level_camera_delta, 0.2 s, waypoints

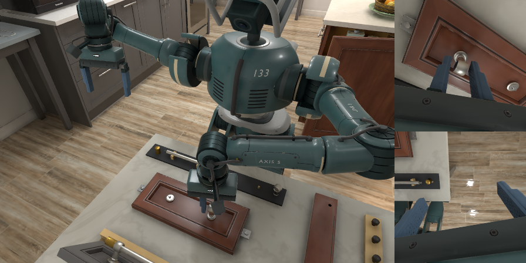R -268 389 650, -3 99 -13, -97 1 24, 110. L 25 576 371, 0 100 0, -99 0 14, 29. Base. Camera 627, -1 65 76, 100 2 0

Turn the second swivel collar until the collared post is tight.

R500500500 L500500500500441500500 B500500500
